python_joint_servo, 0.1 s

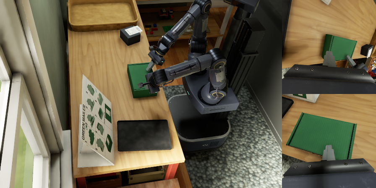R joints -66 24 -40 111 -15 26 18, 468 -16 827, 52 19 -83, 35 -94 0, 0. L joints -20 24 -31 76 23 78 -5, 525 197 895, 12 -49 -87, 12 -86 50, 0. Torso joints 283. Base. Camera 858 1285 2152, -17 -63 -76, -98 19 6
right.servo_j([-1.156, 0.412, -0.700, 1.945, -0.254, 0.457, 0.306])
right.gripper.move(0.000)
left.servo_j([-0.341, 0.423, -0.541, 1.322, 0.399, 1.362, -0.085])
left.gripper.move(0.000)
torso.move(0.283)
base.move(0.000, 0.000, 0.000)

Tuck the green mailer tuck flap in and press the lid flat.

right.servo_j([-1.151, 0.416, -0.698, 1.949, -0.252, 0.450, 0.305])
left.servo_j([-0.428, 0.506, -0.564, 1.198, 0.200, 1.423, -0.059])
